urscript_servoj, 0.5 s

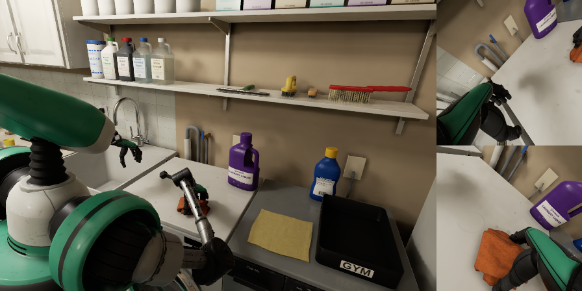R joints 53 19 -53 99 22 -85 48, 546 -9 872, -1 1 -100, 99 12 -1, 96, tips 15 -13 123, 21 102 126, 4 107 125, -12 107 122, -28 104 102. L joints 48 76 -31 111 71 -68 20, 519 337 994, 1 0 -100, -99 17 -1, 60, tips 15 -9 124, 21 -85 125, 4 -85 125, -13 -85 122, -27 -87 109. Torso joints 243. Base. Camera -155 -549 1510, 80 48 -37, 52 -85 3
servoj([0.9222, 0.3375, -0.9331, 1.7222, 0.3826, -1.4821, 0.8314]) # right
rq_move(0) # right
set_thumb([0.015, -0.013, 0.123]) # right
set_index([0.021, 0.102, 0.126]) # right
set_middle([0.004, 0.107, 0.125]) # right
set_ring([-0.012, 0.107, 0.122]) # right
set_little([-0.028, 0.104, 0.102]) # right
servoj([0.8403, 1.3184, -0.5426, 1.9438, 1.2379, -1.1888, 0.3556]) # left
rq_move(95) # left
set_thumb([0.015, -0.009, 0.124]) # left
set_index([0.021, -0.085, 0.125]) # left
set_middle([0.004, -0.085, 0.125]) # left
set_ring([-0.013, -0.085, 0.122]) # left
set_little([-0.027, -0.087, 0.109]) # left
set_torso([0.243])
set_base([0.000, 0.000, 0.0000])

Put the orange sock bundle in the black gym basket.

servoj([0.9073, 0.3384, -0.9402, 1.7098, 0.3695, -1.4573, 0.8343]) # right
set_index([0.021, 0.107, 0.124]) # right
set_middle([0.004, 0.107, 0.126]) # right
set_ring([-0.012, 0.107, 0.121]) # right
set_little([-0.028, 0.104, 0.103]) # right
servoj([0.8418, 1.3154, -0.5434, 1.9412, 1.2366, -1.1904, 0.3543]) # left
set_ring([-0.013, -0.084, 0.122]) # left
set_base([0.000, 0.000, -0.0001])
